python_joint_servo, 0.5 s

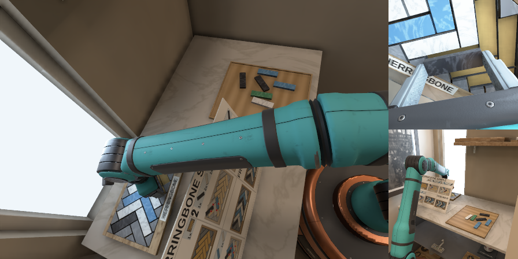R joints -8 23 88 0 68 147, 862 110 51, 0 0 -100, 65 -76 0, 80. Base. Camera 623 198 649, 22 -43 -88, -97 -21 -14
arm.servo_j([-0.137, 0.410, 1.534, -0.001, 1.194, 2.570])
arm.gripper.move(0.080)
base.move(0.000, 0.000, 0.000)

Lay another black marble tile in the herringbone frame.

arm.servo_j([-0.136, 0.414, 1.544, 0.000, 1.180, 2.569])
arm.gripper.move(0.070)
